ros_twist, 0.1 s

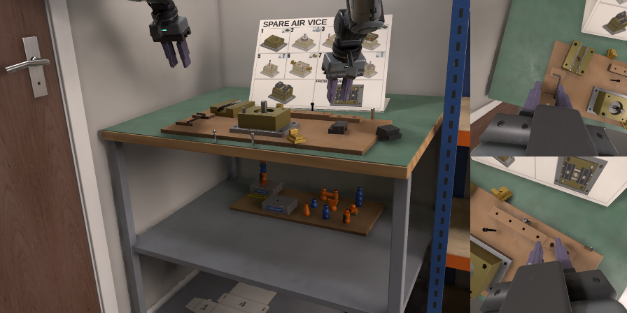R 384 -143 80, 34 28 -90, 63 -77 0, 27. L 258 270 181, 36 4 -93, 11 -99 0, 32. Base. Camera -798 -549 341, 80 50 -32, 51 -86 -6

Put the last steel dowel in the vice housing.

right_twist: {linear: {x: 0.064, y: -0.118, z: 0.021}, angular: {x: -0.08, y: 0.09, z: -0.88}}
right_gripper: {position: 0.027}
left_twist: {linear: {x: 0.000, y: 0.000, z: 0.000}, angular: {x: 0.00, y: 0.00, z: 0.00}}
left_gripper: {position: 0.032}
cmd_vel: {linear: {x: 0.000, y: 0.000}, angular: {z: 0.00}}
